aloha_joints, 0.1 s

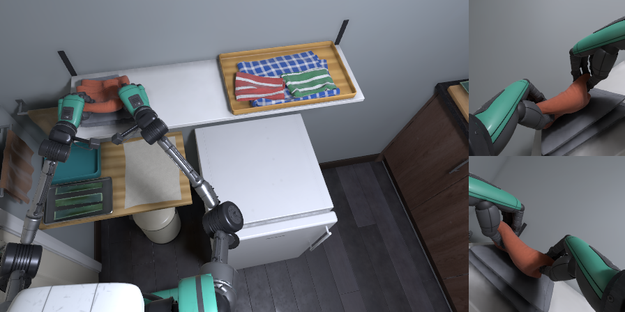R joints 60 18 -37 81 27 -42 21, 701 -43 502, 64 30 -71, 67 23 70, 2, tips 15 37 125, 22 55 127, 3 53 126, -12 47 122, -28 48 109. L joints 54 15 -31 86 14 -47 28, 695 59 502, 68 -24 -70, -69 13 -71, 3, tips 14 -31 125, 19 -50 125, 4 -49 127, -12 -47 122, -28 -59 109. Torso joints 458. Base. Camera -12 -240 1360, 46 -12 -88, -18 -98 4
[0.949, 0.264, -0.546, 1.505, 0.242, -0.818, 0.481, 0.03, 0.014, -0.031, 0.125, 0.019, -0.050, 0.125, 0.004, -0.049, 0.127, -0.012, -0.047, 0.122, -0.028, -0.059, 0.109, 1.040, 0.322, -0.642, 1.420, 0.480, -0.726, 0.374, 0.02, 0.015, 0.037, 0.125, 0.022, 0.055, 0.127, 0.003, 0.053, 0.126, -0.012, 0.047, 0.122, -0.028, 0.048, 0.109, 0.458, 0.000, 0.000, 0.000]

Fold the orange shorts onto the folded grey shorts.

[0.938, 0.270, -0.545, 1.533, 0.252, -0.855, 0.485, 0.00, 0.017, -0.055, 0.116, 0.020, -0.038, 0.121, 0.005, -0.041, 0.123, -0.012, -0.046, 0.121, -0.028, -0.060, 0.109, 1.028, 0.333, -0.640, 1.453, 0.484, -0.764, 0.387, 0.00, 0.018, 0.062, 0.115, 0.020, 0.038, 0.120, 0.004, 0.045, 0.122, -0.012, 0.047, 0.122, -0.028, 0.048, 0.109, 0.458, 0.000, 0.000, 0.000]
